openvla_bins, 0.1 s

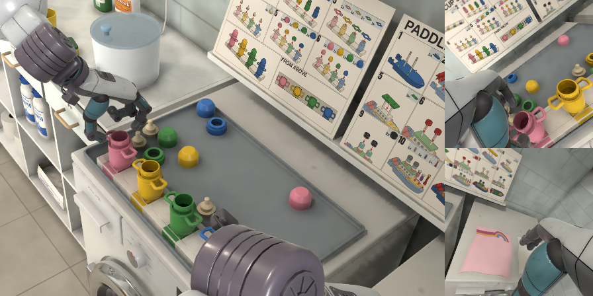R 122 246 654, -6 75 66, 96 -13 23, 119, tips 21 -14 152, 30 130 154, 6 130 154. L -220 -33 1221, -5 74 67, -83 34 -44, 36, tips 23 -19 142, 23 -97 143, 9 -54 92. Camera 912, 6 -75 -66

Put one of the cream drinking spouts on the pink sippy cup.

128 128 128 128 128 128 255 128 128 128 128 128 128 128 128 128 129 121 126 128 129 129 64 129 126 123 129 130 124 128 128 128
